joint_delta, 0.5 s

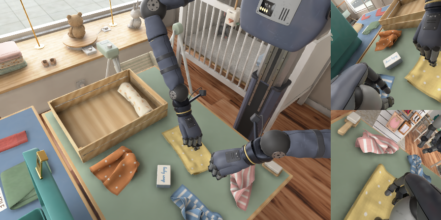R joints 70 20 -130 86 47 -8 23, 414 -7 837, 0 0 -100, 20 98 0, 30, tips 15 16 124, 15 79 125, 7 43 75, -10 40 66, -22 39 59. L joints 31 49 -60 102 53 -43 7, 475 165 928, -6 -7 -100, -76 65 0, 0, tips 15 -36 125, 16 -57 126, 6 -43 75, -10 -40 66, -22 -39 60. Torso joints 879. Base. Camera 872 329 1604, -46 -51 -72, -76 65 3

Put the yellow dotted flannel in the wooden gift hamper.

R485487493469502517497501t500500500i500500500m500500500r500500500l500500500 Lt500500500i500500500m500500500r500500500l500500500 B500500500
